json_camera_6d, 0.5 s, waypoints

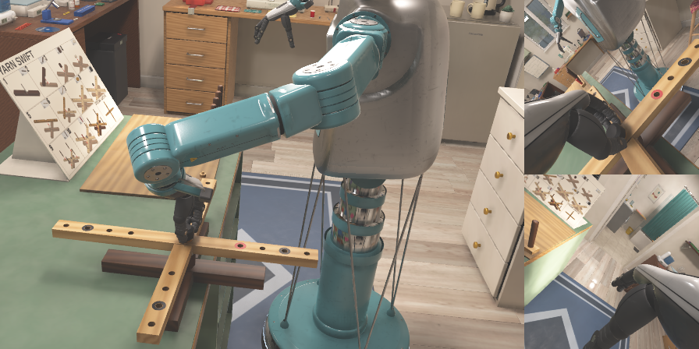R 42 -438 1783, -8 89 46, -98 -15 14, 96, tips 15 -12 123, 21 106 124, 4 106 125. L -136 100 962, -8 88 46, -23 43 -87, 22, tips 17 -29 124, 25 -65 125, 7 -67 125. Base. Camera 1436, 8 -89 -46
{"right": {"position": [0.042, -0.438, 1.783], "rotation": [-0.191, 0.437, -0.879, -0.979, -0.153, 0.136], "gripper": 0.096, "thumb": [0.015, -0.012, 0.123], "index": [0.021, 0.106, 0.124], "middle": [0.004, 0.106, 0.125]}, "left": {"position": [-0.136, 0.100, 0.962], "rotation": [0.969, 0.180, -0.171, -0.233, 0.430, -0.872], "gripper": 0.022, "thumb": [0.017, -0.029, 0.124], "index": [0.025, -0.065, 0.125], "middle": [0.007, -0.067, 0.125]}, "base": [0.000, 0.000, 0.000]}

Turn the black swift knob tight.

{"right": {"position": [0.041, -0.438, 1.783], "rotation": [-0.193, 0.435, -0.880, -0.978, -0.156, 0.137], "gripper": 0.096, "thumb": [0.015, -0.012, 0.123], "index": [0.021, 0.106, 0.124], "middle": [0.004, 0.106, 0.125]}, "left": {"position": [-0.137, 0.101, 0.964], "rotation": [0.378, 0.447, -0.811, -0.923, 0.114, -0.367], "gripper": 0.008, "thumb": [0.019, -0.066, 0.107], "index": [0.022, -0.048, 0.119], "middle": [0.006, -0.048, 0.117]}, "base": [0.000, 0.000, 0.000]}
